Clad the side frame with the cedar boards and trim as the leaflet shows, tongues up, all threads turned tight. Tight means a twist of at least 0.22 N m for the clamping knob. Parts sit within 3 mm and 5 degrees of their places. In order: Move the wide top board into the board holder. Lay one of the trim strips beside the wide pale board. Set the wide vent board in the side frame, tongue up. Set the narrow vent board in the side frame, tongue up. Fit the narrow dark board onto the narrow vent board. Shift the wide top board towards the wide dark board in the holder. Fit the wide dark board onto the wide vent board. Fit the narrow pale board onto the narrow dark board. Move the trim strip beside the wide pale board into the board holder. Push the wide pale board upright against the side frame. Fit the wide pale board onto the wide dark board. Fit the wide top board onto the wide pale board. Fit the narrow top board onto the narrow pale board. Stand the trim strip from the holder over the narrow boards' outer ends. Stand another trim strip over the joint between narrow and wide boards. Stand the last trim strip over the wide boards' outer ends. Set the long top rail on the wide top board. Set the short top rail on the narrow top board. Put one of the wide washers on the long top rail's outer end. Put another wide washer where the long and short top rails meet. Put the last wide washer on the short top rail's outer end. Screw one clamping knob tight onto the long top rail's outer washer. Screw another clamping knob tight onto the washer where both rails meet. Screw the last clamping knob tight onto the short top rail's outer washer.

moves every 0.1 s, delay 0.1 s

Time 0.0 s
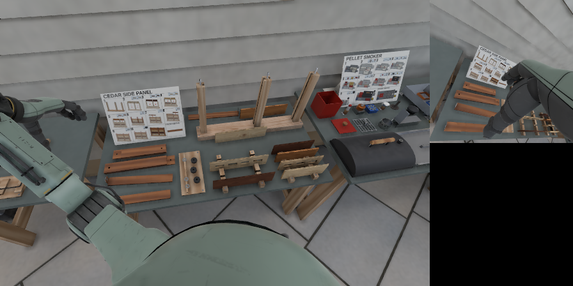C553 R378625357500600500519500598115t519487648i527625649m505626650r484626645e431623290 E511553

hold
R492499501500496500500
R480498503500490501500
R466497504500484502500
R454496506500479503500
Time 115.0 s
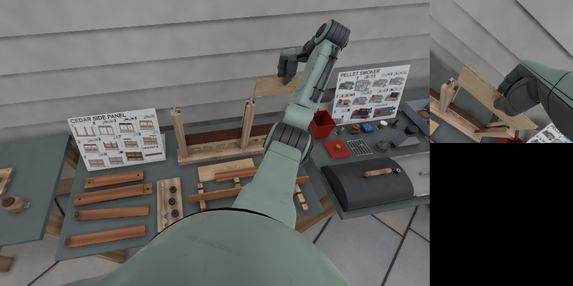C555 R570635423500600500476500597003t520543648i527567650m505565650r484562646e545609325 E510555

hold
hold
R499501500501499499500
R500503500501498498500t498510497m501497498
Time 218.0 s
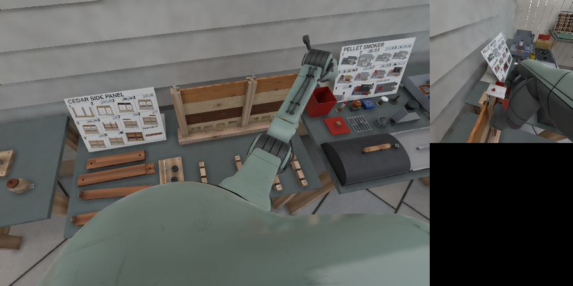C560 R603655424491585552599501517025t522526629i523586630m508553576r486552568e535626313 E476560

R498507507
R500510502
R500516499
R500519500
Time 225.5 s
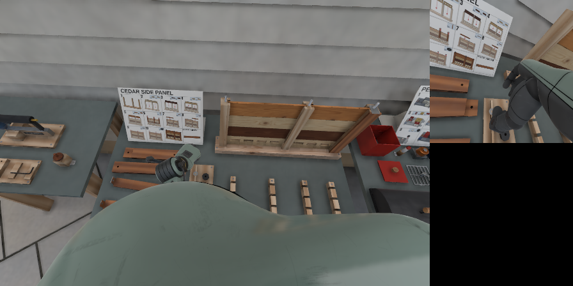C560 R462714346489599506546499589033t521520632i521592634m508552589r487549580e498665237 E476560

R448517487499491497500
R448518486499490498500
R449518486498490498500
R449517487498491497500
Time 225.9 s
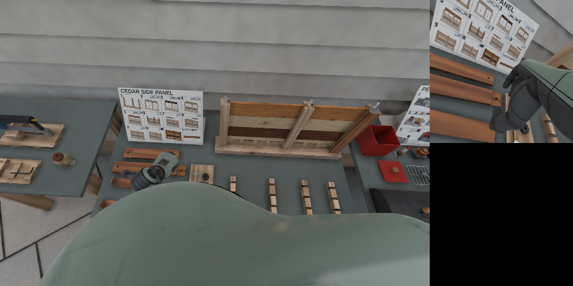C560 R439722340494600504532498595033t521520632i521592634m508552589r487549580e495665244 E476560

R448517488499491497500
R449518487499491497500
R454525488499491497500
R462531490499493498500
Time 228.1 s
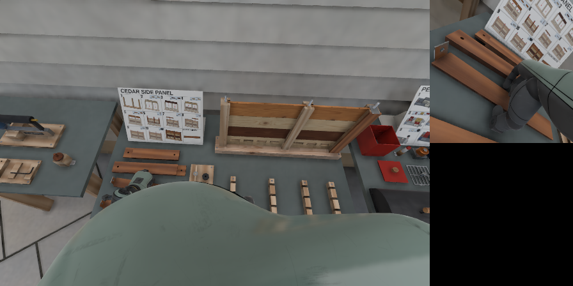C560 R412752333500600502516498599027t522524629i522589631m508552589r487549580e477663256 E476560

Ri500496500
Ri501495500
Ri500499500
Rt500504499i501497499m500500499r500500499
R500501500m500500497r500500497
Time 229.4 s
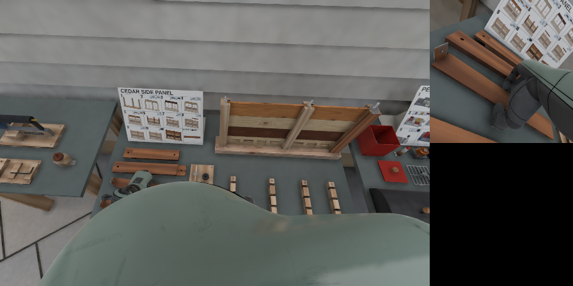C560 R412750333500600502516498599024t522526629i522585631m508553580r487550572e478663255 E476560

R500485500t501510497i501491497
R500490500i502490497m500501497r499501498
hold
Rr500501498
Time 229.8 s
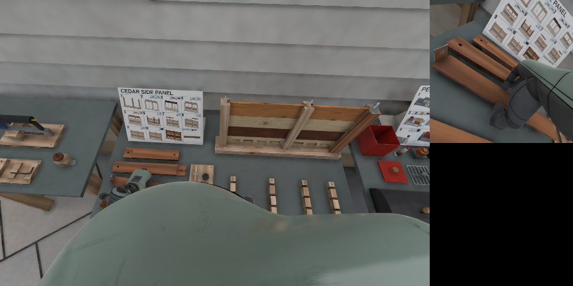C560 R413746333500600502516498599024t522526629i523585631m508554577r486551569e479663254 E476560

hold
R500498500
R500495500
R501490500
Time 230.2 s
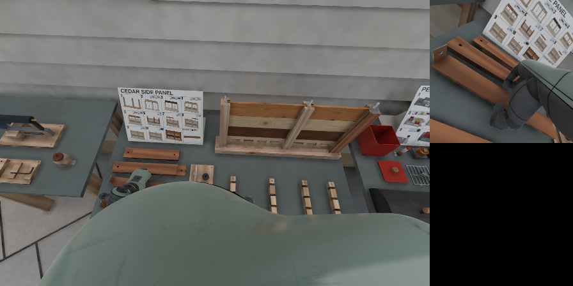C560 R412745333500600502516498599024t522526629i523585631m508554577r487552568e480663254 E476560

R503481500500499499500
R508475502500497499500
R522477505499493500500
R537484509499488501500
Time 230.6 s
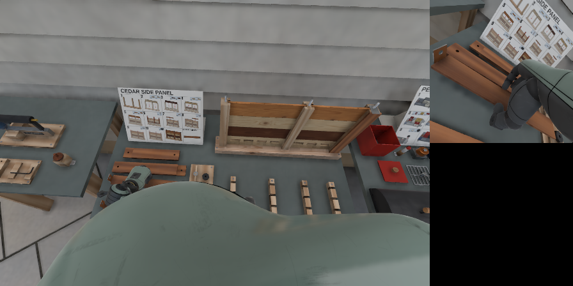C560 R417736334501600501510499599024t522526629i523585631m508554577r487552568e486664251 E476560

R544493511500485501500
R545499511500484501500
R542502510500486500500
R537502510500487500500
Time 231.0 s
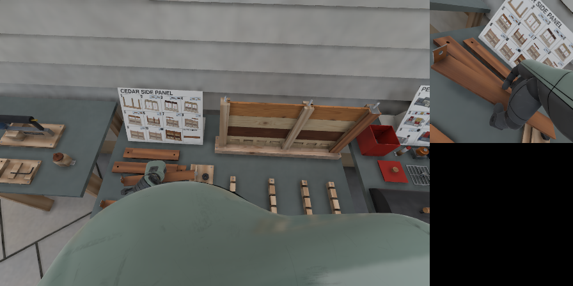C560 R436735338499600500488500599024t522526629i523585631m508554577r487552568e496665241 E476560

R535502510500487500500
R535501509500488500500
R535500507500489500500
R535499506500489500500
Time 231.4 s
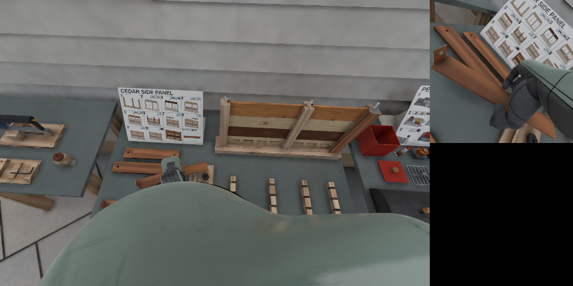C560 R451735342498600499470500595024t522526629i523585631m508554577r487552568e497664236 E476560

R536499504500488499500
R538500501500488499500
R539500499500488499500
R541500497500487499500
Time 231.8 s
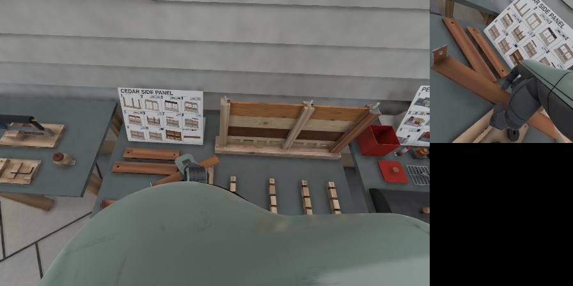C560 R466735343498600499455500589024t522526629i523585631m508554577r487552568e496664234 E476560

R543500495500487500500
R545500493500487500500
R546499492500487499500
R548498492499487499500
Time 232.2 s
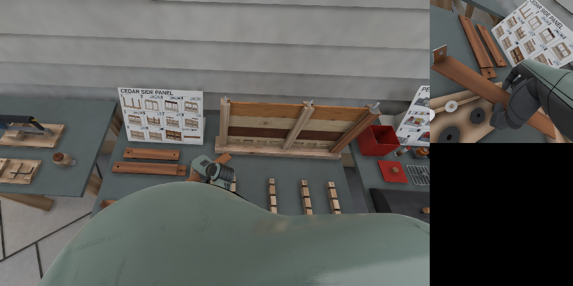C560 R488735340497600499437499577024t522526629i523585631m508554577r487552568e492665237 E476560

R550497491499486499500
R552498490499485499500
R552498490499485499500
R553499490499485499500
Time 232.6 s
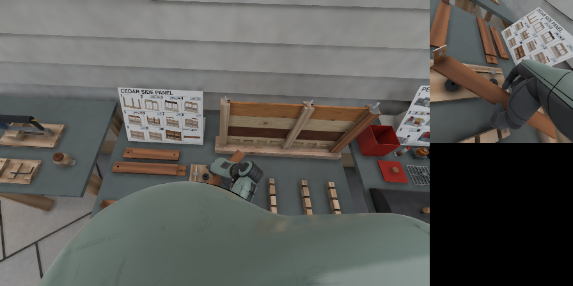C560 R507734336497600500423498564024t522526629i523585631m508554577r487552568e494665244 E476560

R553500491498485500500
R553500491498485500500
R552500492498485499500
R552500491498485499500
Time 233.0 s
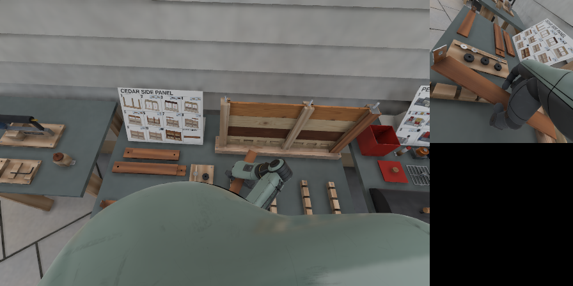C560 R530734331496600499411497545024t522526629i523585631m508554577r487552568e505663257 E476560

R552497490498485499500
R552494489498485499500
R551493488498485499500
R546498489498486499500
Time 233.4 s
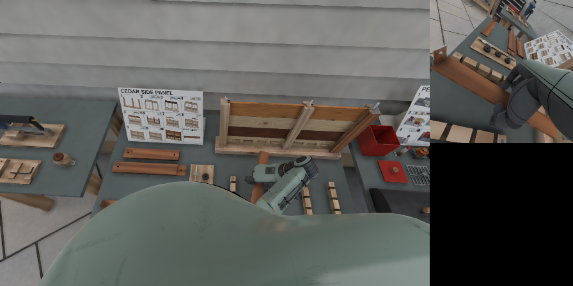C560 R555732326496600498402497522024t522526629i523585631m508554577r487552568e525656271 E476560

R538507491499488499500
R528515493499491499500
R515520496498495499500
R505520499
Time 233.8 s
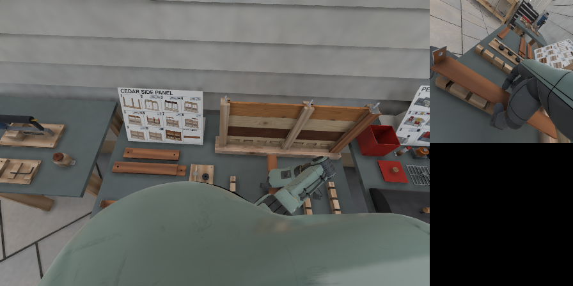C560 R567736323496600497400496509024t522526629i523585631m508554577r487552568e536650277 E476560

R500511500499499499500
R499502500500499499500
hold
R500500500
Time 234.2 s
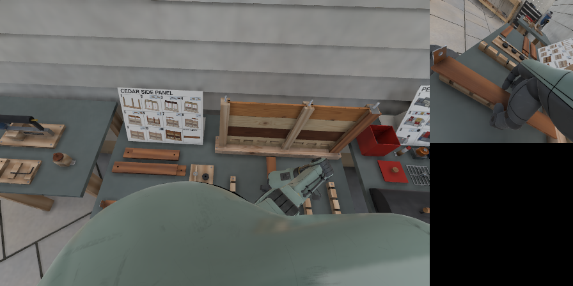C560 R568741322497600496400497508024t522526629i523585631m508554577r487552568e540647280 E476560

hold
hold
R500503500499500500500t502510497i501490496m500500499
R500506501498500500500
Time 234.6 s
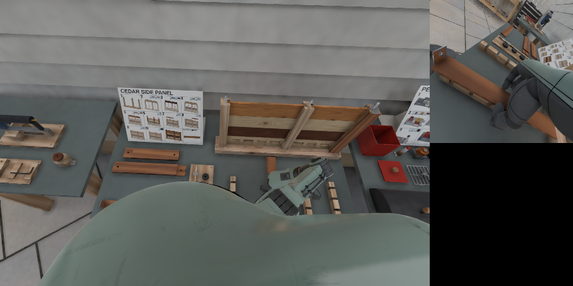C560 R568741322497600496400497508024t522526629i523585631m508554577r487552568e540646280 E476560

R500507501498500500500
R500507501498500500500
R500504500
hold
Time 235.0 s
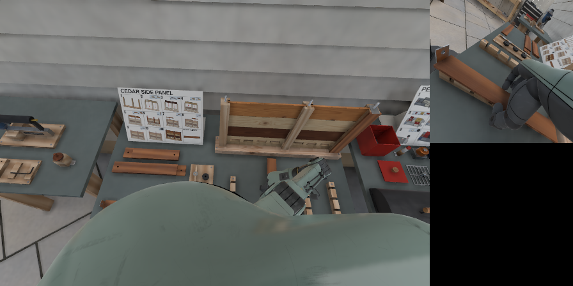C560 R568744323497600493400497508024t524526629i522585631m508554576r487552568e544643284 E476560

hold
Rt500505498i501495498
R500499500t500500499i500499500
Rt500499500i500501500
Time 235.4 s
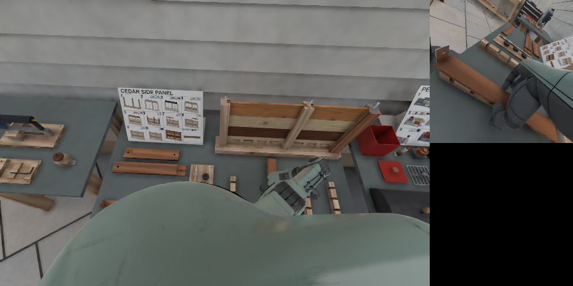C560 R568744323497600493400498508024t524526629i523585631m508554576r487552568e544642284 E476560

hold
Rt500498501i500502500
Rt499496501i499504500m500499505r500498504
Rt496495504i498507504m500499507r500499506
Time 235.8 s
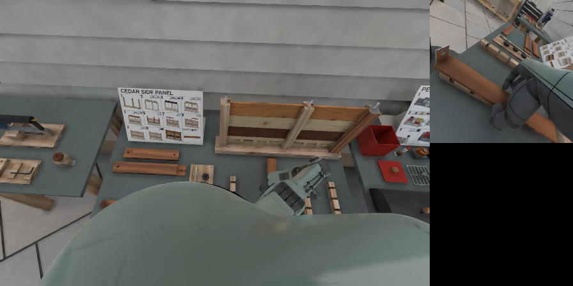C560 R568744323497600493400498508028t524524630i522587631m508553577r487551568e544643284 E476560

Rt497496503m500500507r500499506
Rt498498503m500500507r500499507
R500494500t499499502m500500506
R500484500t499500501m500499505r500499504
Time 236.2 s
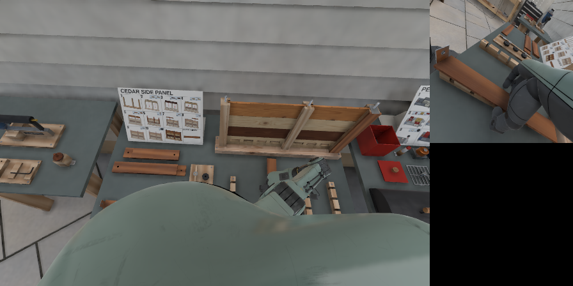C560 R568744323497600493400498508034t520520633i521593635m508553585r487549576e544643284 E476560

R500476500500502500500t501500500r500499502
R500470499499507500500
R500472497498513500500t501500500
R501486495497522501500r500500501
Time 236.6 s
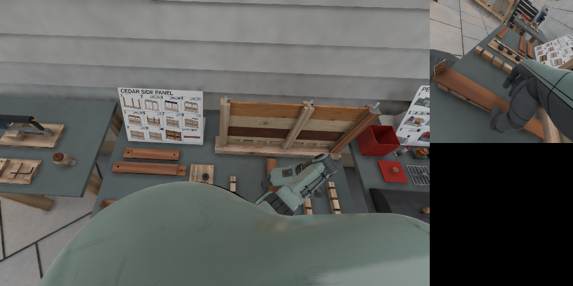C560 R568732322497600492401498515034t521520634i521593635m508552589r487548579e538649278 E476560

R501500494496529502500
R501505492496532502500
R500504490497532502500
R499500488497532502500
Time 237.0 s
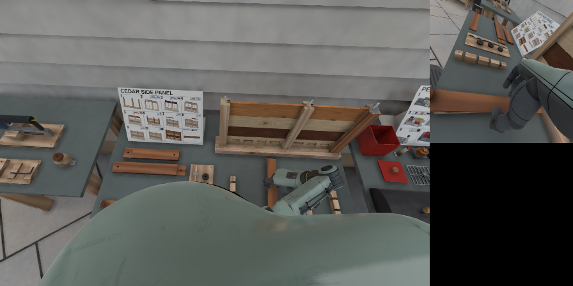C560 R568732318489599489420498561034t521520634i521593635m508552589r487548580e531655267 E476560

R498497487497532502500
R498496487498531503500
R498497487498531503500
R499499487498532503500
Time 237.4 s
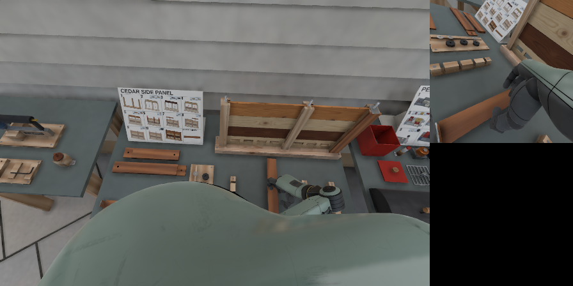C560 R568730314482598492453498588034t521520634i521593635m508552589r487548580e522660258 E476560

R499500487499532504500
R499501487499531504500
R499501488500531504500
R498501487500532504500
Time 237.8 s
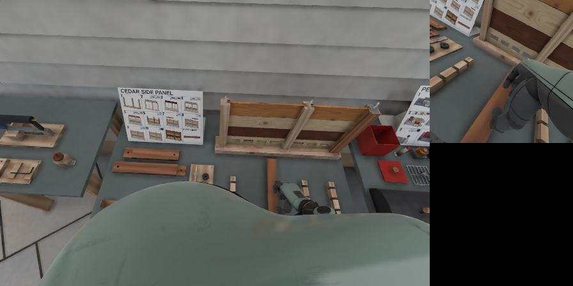C560 R567730309474596501500498600034t521520634i521593635m508552589r487548580e509664250 E476560

R498500486500532504500
R498499486501531503500
R497499487501531503500
R496500487501532503500
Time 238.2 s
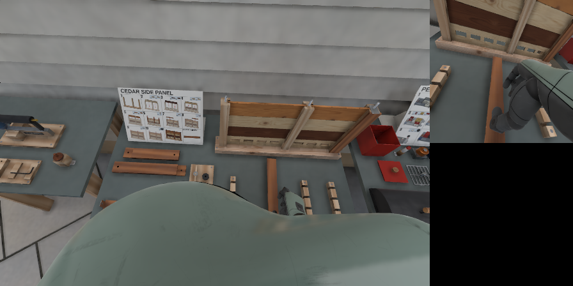C560 R566730303472595516547499588034t521520634i521593635m508552589r487548580e492665244 E476560

R497500487502532503500
R497500486503531502500
R497501484503531502500
R497501481504532502500
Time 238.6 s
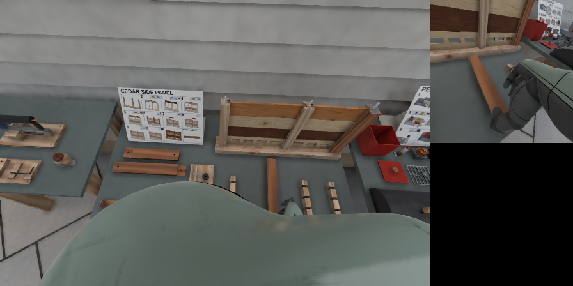C560 R565729298479592532583499556034t521520634i521593635m508552589r487548580e474663240 E476560

R498503480505532502500
R498507479506531502500
R499511481507528501500
R500515487506522501500
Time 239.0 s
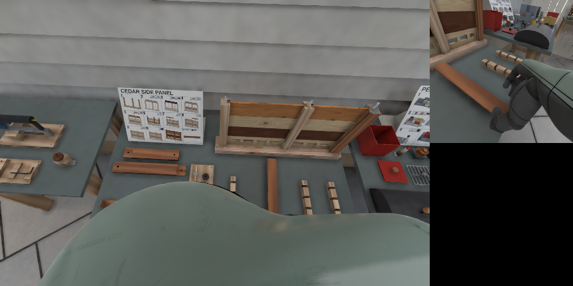C560 R565731289497587549600500507034t521520634i521593635m508552589r487548580e457658236 E476560

R501515493504514500500
R501509498502506500500
hold
hold
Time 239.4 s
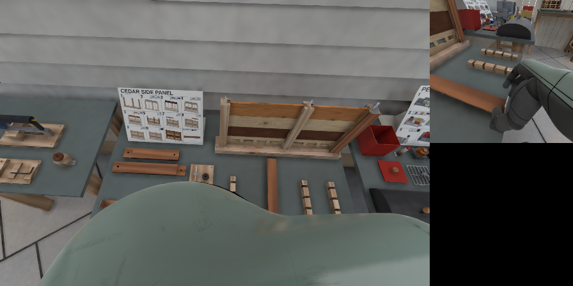C560 R566735287503585553600500494034t521520634i521593635m508552589r487548580e456657234 E476560

hold
hold
R500500499
R501501499500501500500
hold
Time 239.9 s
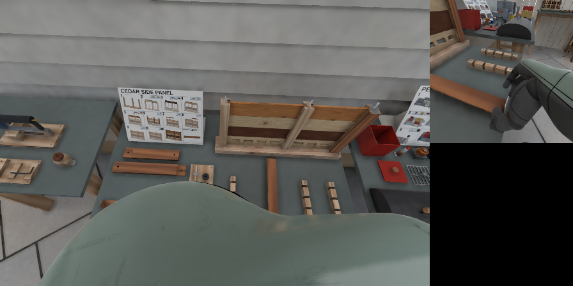C560 R566735287503585553600500494034t521520634i521593635m508552589r487548580e456657234 E476560

hold
R498511500500501500500
R497522501500502500500
R497526502500503500500
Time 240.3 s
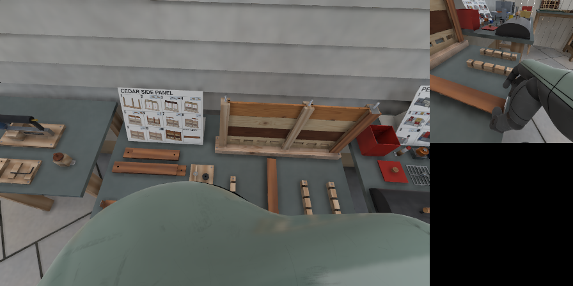C560 R566737287504585553600500492034t521520634i521593635m508552589r487548580e457657234 E476560

R497523501
R498514500500501500500
hold
R500500500
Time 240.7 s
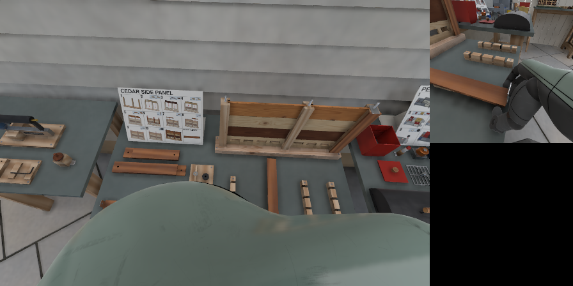C560 R564746288505585553599500489034t521520634i521593635m508552589r487548580e460658233 E476560

hold
Rt500502497i500498497
Rt501505495i501495496
Ri501495496
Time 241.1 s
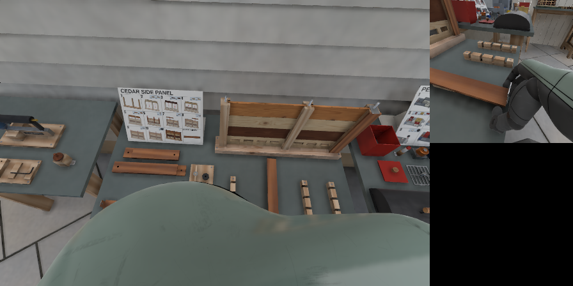C560 R564746288506585553599500489030t521522631i521590632m508552589r487548580e460658233 E476560

Rt501503497i501496498
Rt500502499i500497499
Rt499498502i500499499
Rt499500502i500497499m500500498r500500498
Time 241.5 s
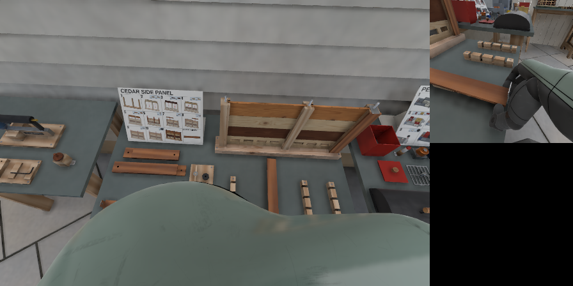C560 R564746288506585553599500489026t522524629i522587630m508552589r487548580e460658233 E476560

Rt500502502i501496499m500500496r500500496
hold
Rt502506496i501495499m500500496r500500496
Rt501506496m500500496r500500497
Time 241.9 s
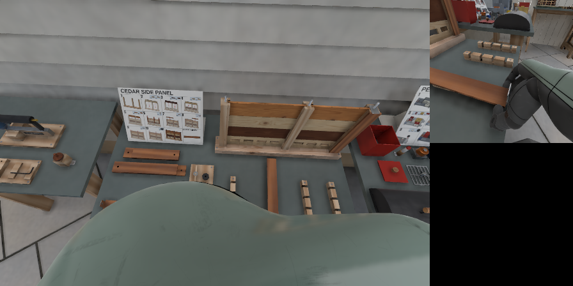C560 R565746288505585553599500489026t521524631i523585630m508552585r487548576e460658233 E476560

Rm500500496r500500497
Rm500500496r500501497
R501498500t500504499m500500496r500501497
R502490501m500500496r500501497
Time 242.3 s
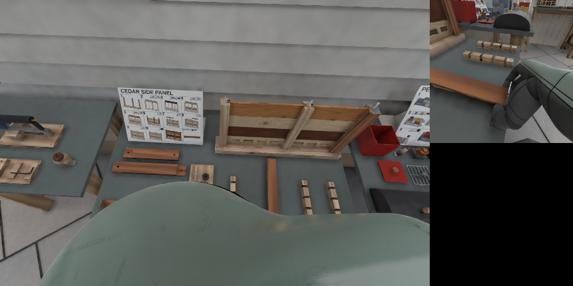C560 R565746288506585553599500489024t523526629i523586630m508552579r487549572e460658233 E476560

R504480502
R505473503i500494499m500501498r500501497
R505470505
R505468507
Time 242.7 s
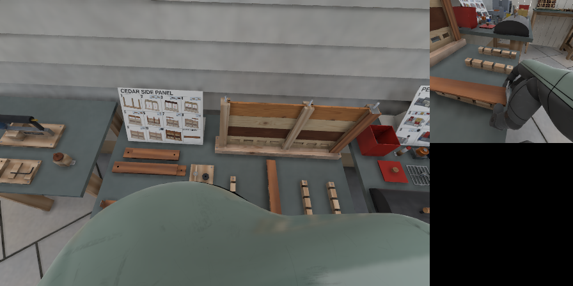C560 R567735289506585553599500489025t522526629i522586631m508553576r487550568e458657231 E476560

R505464509m500501499r500501499
R504459511500499500500
R503456515
R502456518
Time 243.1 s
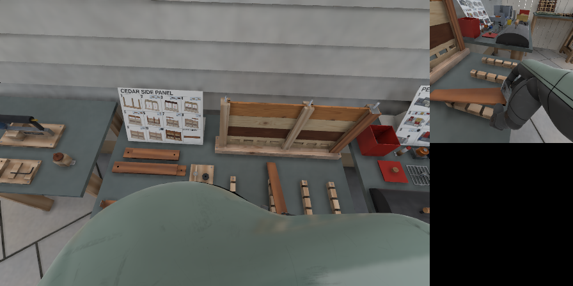C560 R568720293505585552599500490025t522526629i522586631m508554575r487551567e457657229 E476560

R501456521
R502456524500499500500
R502456528
R502458532
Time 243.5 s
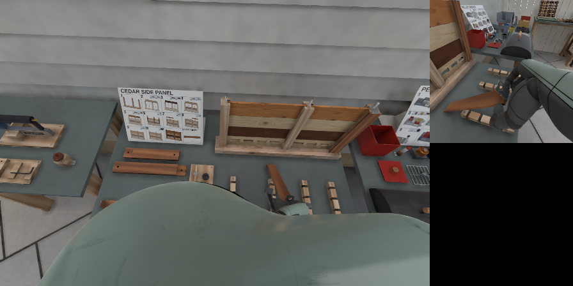C560 R569701302505585552600500490025t522526629i522586631m508554575r487551567e462658225 E476560

R502460535
R503462538
R503463540501498500500
R503466541
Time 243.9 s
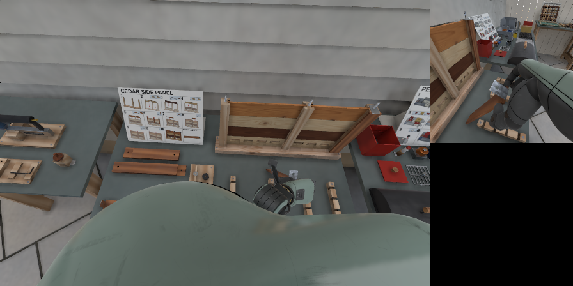C560 R570683318505585552600500490025t522526629i522586631m508554575r487551567e477662228 E476560

R505468542
R510469543500499501500
R516470542
R523472539500499500500
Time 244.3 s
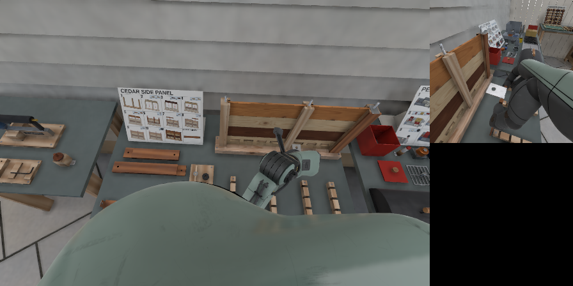C560 R574669337504585553600500492025t522526629i522586631m508554575r487551567e493665243 E476560

R529474535
R531476534500499500500
R528479534
R521485531
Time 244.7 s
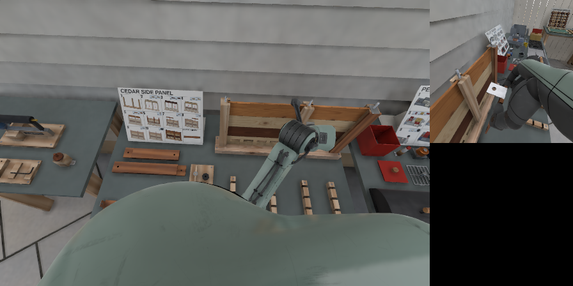C560 R586658353503585552600500493025t522526629i522586631m508554575r487551567e509662263 E476560

R513491528
R507495527
R503497527
R502499525
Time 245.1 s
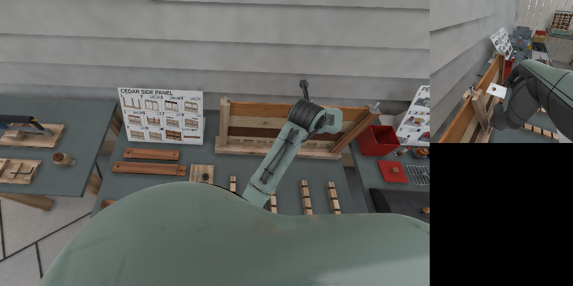C560 R592655365503585552600500493025t522526629i522586631m508554575r487551567e517657276 E476560

R502500521
R501500512
hold
R499499499
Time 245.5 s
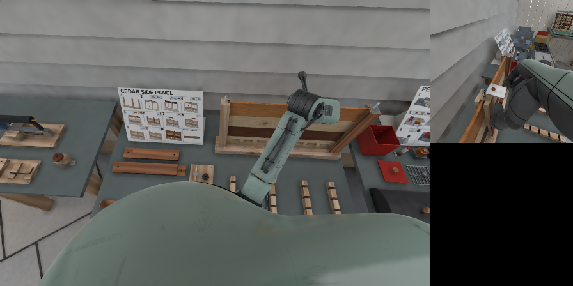C560 R592655373503585552600500493025t522526629i522586631m508554575r487551567e519654281 E476560

hold
hold
hold
R500500507
